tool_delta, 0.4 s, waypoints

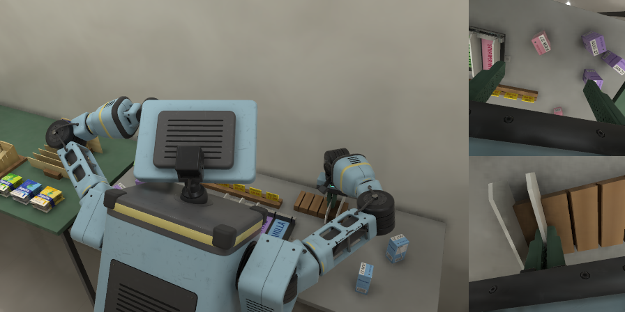R 306 1062 1083, 0 100 0, -90 0 43, 3. L -282 831 1053, 0 100 0, -90 0 43, 110. Base. Camera 1104, -3 61 80, 100 5 0

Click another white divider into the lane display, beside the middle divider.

R500500482501499500497 L499501501 B500501500
